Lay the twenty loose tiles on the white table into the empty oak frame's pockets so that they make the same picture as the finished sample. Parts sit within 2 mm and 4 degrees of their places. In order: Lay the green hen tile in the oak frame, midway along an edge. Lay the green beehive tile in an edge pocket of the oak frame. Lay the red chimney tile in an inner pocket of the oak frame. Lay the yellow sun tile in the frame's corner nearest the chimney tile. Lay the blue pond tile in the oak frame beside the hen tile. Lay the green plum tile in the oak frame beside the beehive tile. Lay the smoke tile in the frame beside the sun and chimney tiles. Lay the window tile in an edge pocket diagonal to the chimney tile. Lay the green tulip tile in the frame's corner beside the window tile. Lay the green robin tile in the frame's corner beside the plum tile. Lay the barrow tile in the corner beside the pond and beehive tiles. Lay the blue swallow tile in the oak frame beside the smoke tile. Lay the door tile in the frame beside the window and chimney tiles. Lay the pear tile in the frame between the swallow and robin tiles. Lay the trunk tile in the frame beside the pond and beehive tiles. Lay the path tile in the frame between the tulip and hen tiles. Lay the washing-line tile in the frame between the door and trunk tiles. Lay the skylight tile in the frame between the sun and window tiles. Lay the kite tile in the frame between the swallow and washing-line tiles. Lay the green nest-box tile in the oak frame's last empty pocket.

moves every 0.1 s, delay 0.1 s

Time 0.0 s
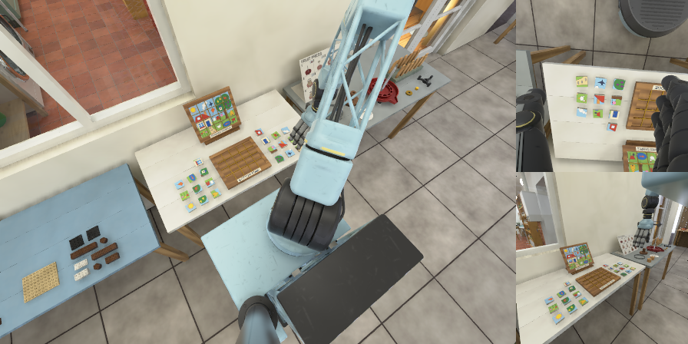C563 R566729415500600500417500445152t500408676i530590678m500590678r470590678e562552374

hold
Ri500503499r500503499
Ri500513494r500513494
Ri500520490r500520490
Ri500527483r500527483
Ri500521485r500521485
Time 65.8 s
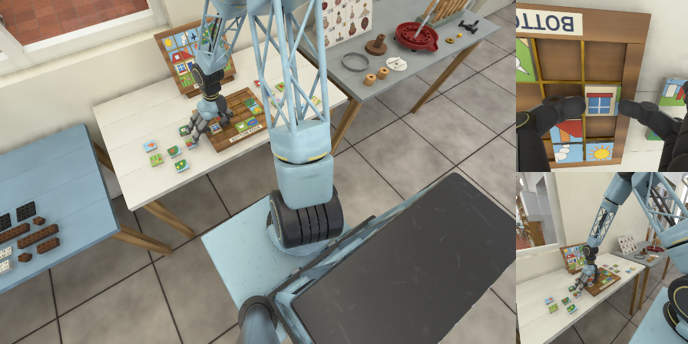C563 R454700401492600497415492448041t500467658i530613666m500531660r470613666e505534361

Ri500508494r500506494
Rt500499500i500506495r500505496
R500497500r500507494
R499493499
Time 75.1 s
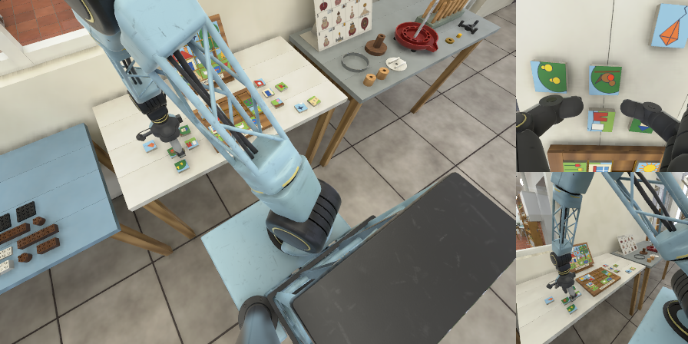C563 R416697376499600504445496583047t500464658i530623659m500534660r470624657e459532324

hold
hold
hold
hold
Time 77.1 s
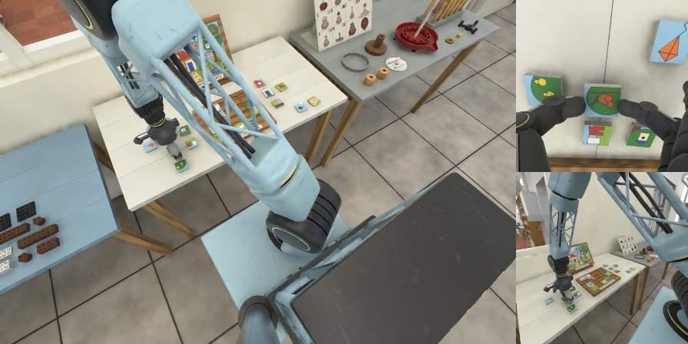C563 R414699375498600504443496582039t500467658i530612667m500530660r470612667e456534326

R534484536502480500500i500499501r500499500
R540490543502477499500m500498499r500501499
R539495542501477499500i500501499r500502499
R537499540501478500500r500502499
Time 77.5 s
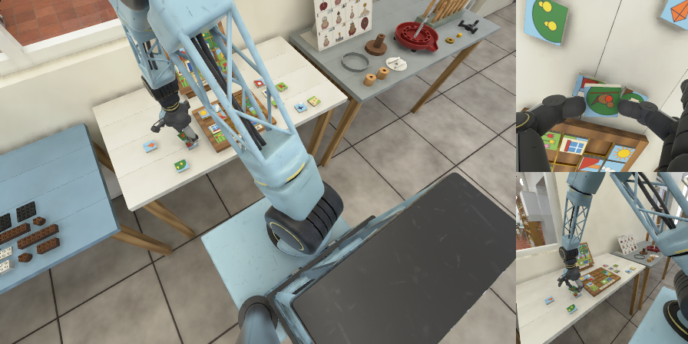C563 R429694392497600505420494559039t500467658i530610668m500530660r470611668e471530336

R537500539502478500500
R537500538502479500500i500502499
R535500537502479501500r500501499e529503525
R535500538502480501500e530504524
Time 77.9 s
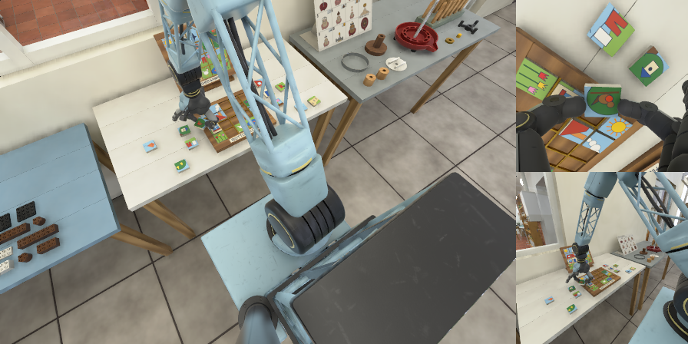C563 R444694408495600506405493531039t500467658i530613666m500530660r470612667e484531348

R535500537502480501500e533505524
R535500537502480501500e535506525
R535500537502480501500
R535499537502479501500
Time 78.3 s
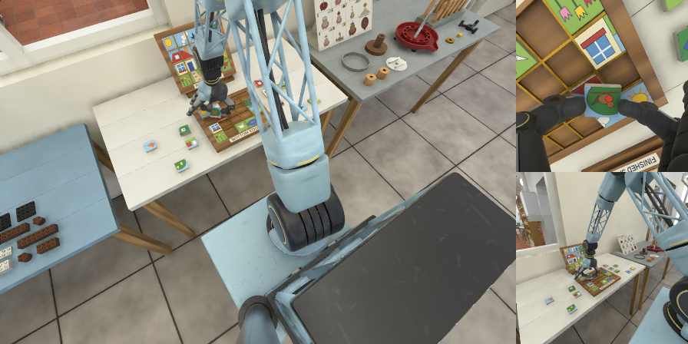C563 R457694421492599506400492505039t500467658i530613666m500530660r470612666e495532356

R536499537502479501500
R536500538502479502500
R537500540501478502500
R539501541501478502500
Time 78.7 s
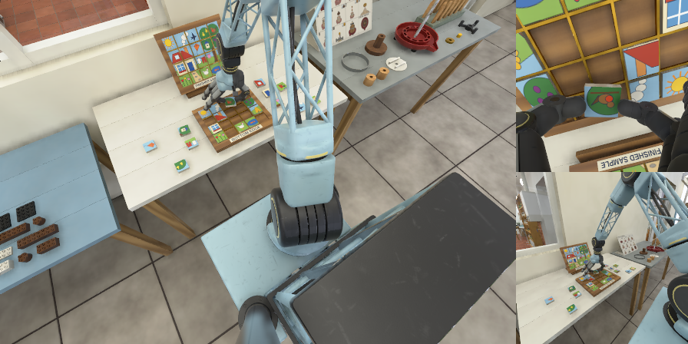C563 R472694437489599506404491473039t500467658i530613667m500530660r470612666e512536366

R536500537501480502500
R526501527501485501500
R514501516501491501500
hold
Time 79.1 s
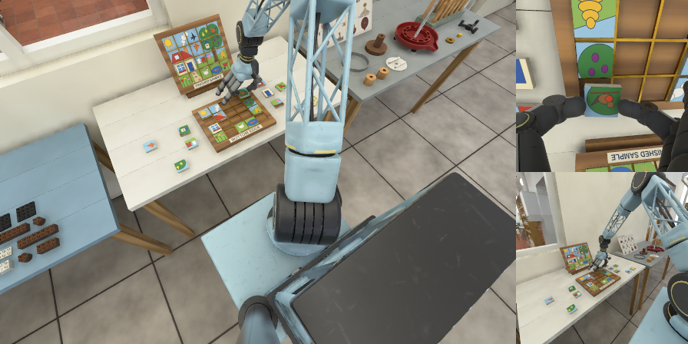C563 R485694450486599503415489449039t500467658i530613667m500530660r470612666e528543374

R502500501
hold
hold
R500505499501500499500
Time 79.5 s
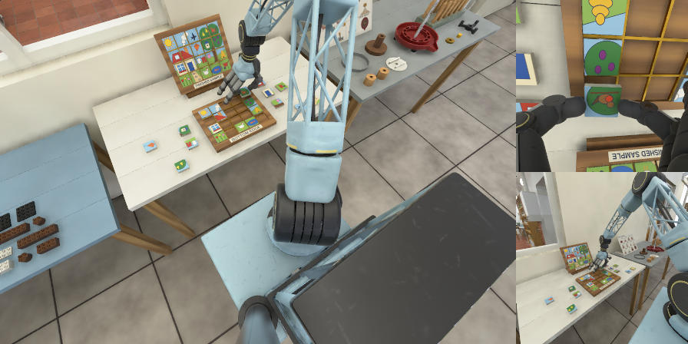C563 R486694451485599503415489448039t500467658i530613667m500530660r470612666e530544375

R499509500501500498500
R499511500501500498500
R500508500
R501506499
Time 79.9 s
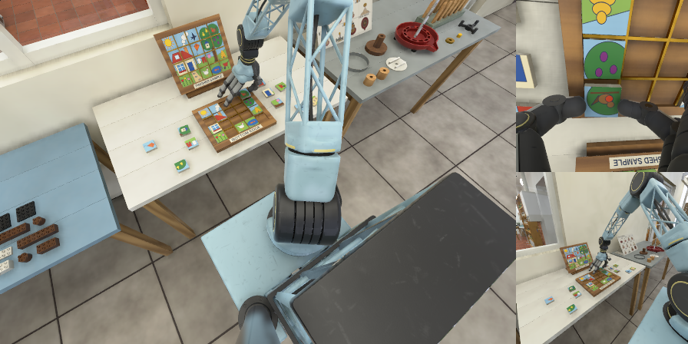C563 R486698451488599504415492447039t500467658i530613667m500530660r470612666e528546376

R500504500
R501502500
R502501499
R502501500497500499500
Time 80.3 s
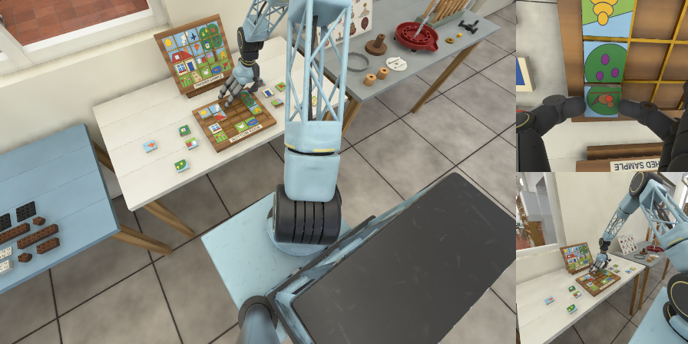C563 R486699451488599504415492448039t500468658i530613667m500530660r470612666e528546377

R500502501495500497500t500501500
R499503501495500497500t500500501m500499500
R499501501497500498500t500499500m500499500
R500500500498500499500t500499500m500501500
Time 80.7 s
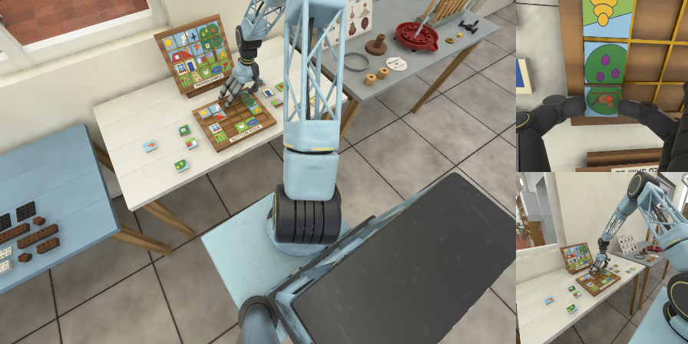C563 R486700451491600498415491448039t500468658i530613667m500530660r470612666e526549379

Rt500498500i500502498m500502500r500502499
Rt500496500i500507495m500504500r500507495
Rt500497500i500509493r500509493
Ri500508494r500508494
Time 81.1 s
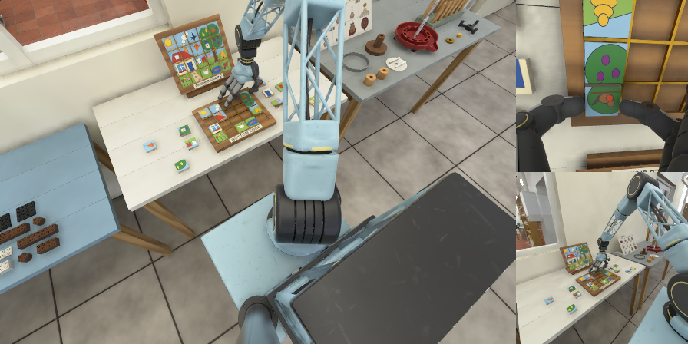C563 R486700451491600497415491448044t500465658i530618663m500533660r470617663e526549380

Ri500504496r500506495
R500497500i500504496
R501493500i500502498
R504490502r500504497
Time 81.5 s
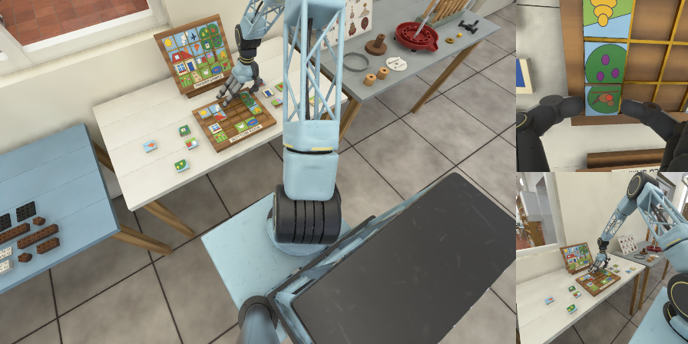C563 R486699451491600497415491448047t500464658i530623658m500534660r470621660e526549379

R511488505500499499500i500501499
R531489514500498499500r500503497
R552491522500497499500
R565497526500496498500e529508505
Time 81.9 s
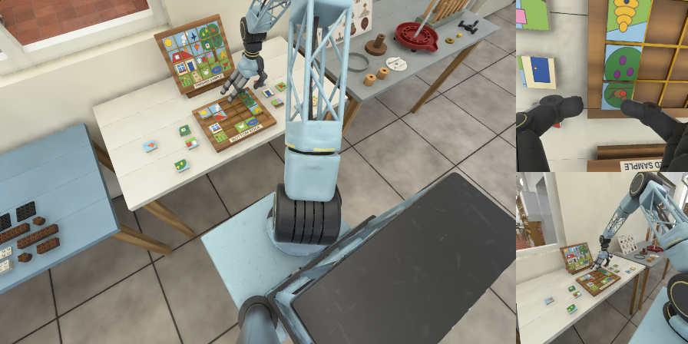C563 R495695455493600497416492446047t500464658i530624657m500534660r470625657e529547378

R565502527500496498500e527512507
R561506526501496498500
R558508525501497498500
R545507518501498498500
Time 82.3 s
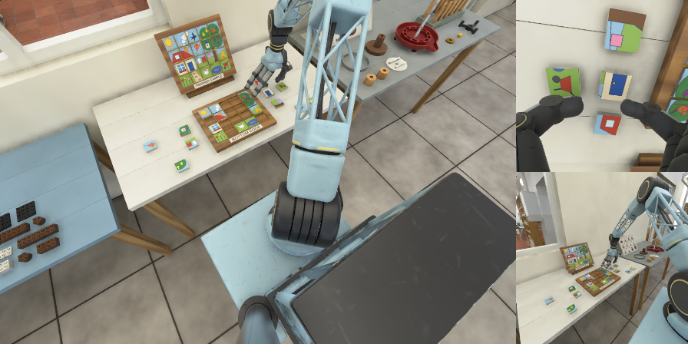C563 R522696466495600497419494441047t500464658i530625657m500534660r470625657e541552381

R527506511
R512503505500499499500
hold
hold
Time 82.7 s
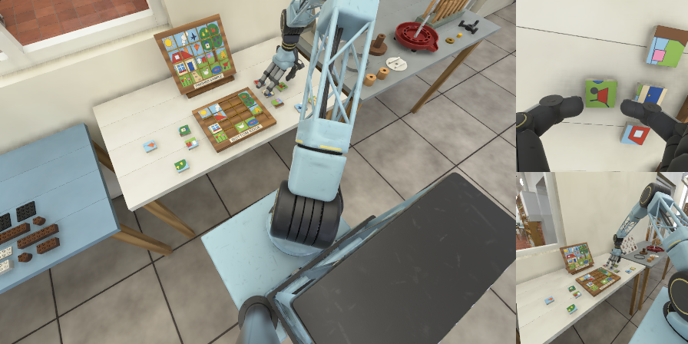C563 R532698470496600497421495440047t500464658i530625657m500534660r470625657e548557383

hold
hold
hold
R500507501
R499513501
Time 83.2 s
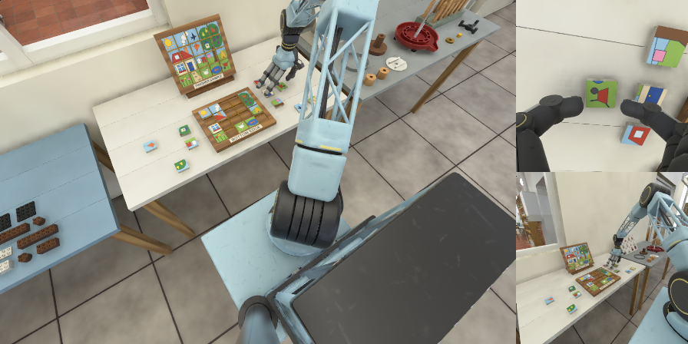C563 R532698470497600497420496440047t500464658i530625657m500534660r470625657e547558384

R499515501
R500512501m500498500
R500508500t500504500m500495500
R500505500m500495500
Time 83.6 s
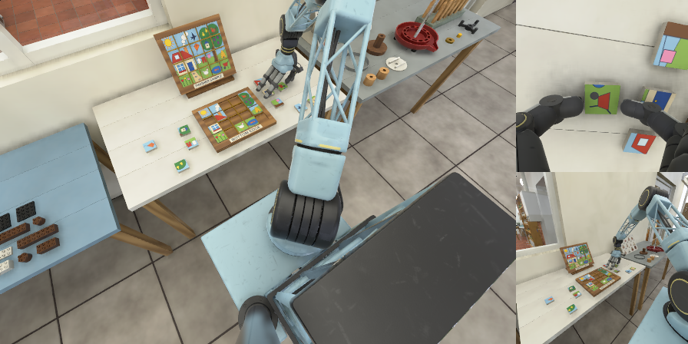C563 R532704471497600497420495440046t500464658i530625657m500533660r470625657e547561386

Rt500503500m500495500
Rm500499500
Rt500503499i500498502m500497498r500498502
Rt500504499i500493506m500495498r500493506
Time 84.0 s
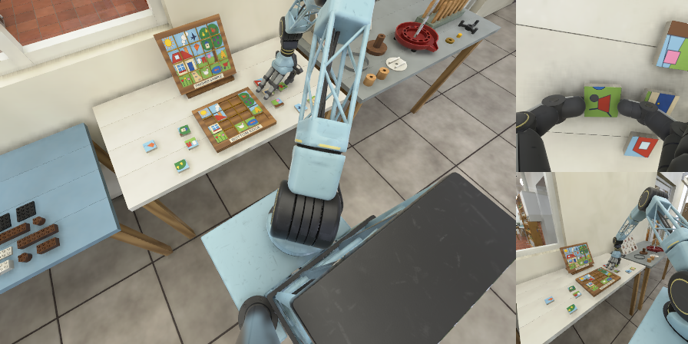C563 R532704471497600497420495440040t500467658i530625657m500530660r470625657e547561386

Ri500493506r500493506
R500495500t500503499i500492506m500496499r500492506
R500490499500501500500i500492506r500492506
R498483496501504500500t500502499i500492506r500492506
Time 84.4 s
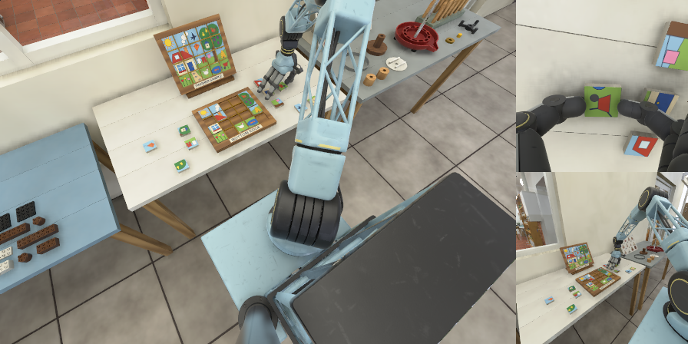C563 R532703471497600497420496440039t500467658i530616664m500530660r470616664e547561385

R495480490501509501500i500493504m500497499r500493504
R487480472501524502500i500497502r500497502
R479483455501539503500
R474489445501547503500i500502499r500502499
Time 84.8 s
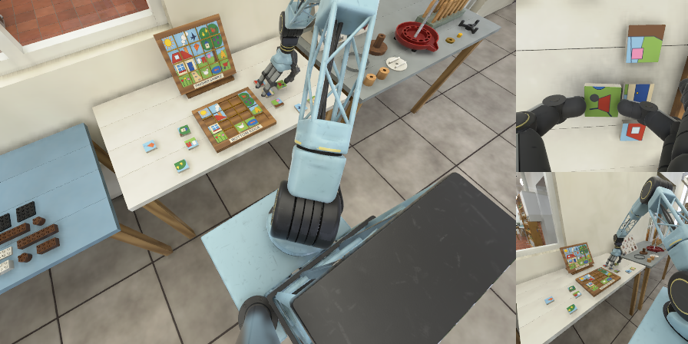C563 R527695460494600501405494470039t500468658i530609668m500530660r470610668e542547376

R473495444501548502500i500502499
R476499448502545502500r500502499
R478499453502540501500i500502499
R481500457502537501500r500501499
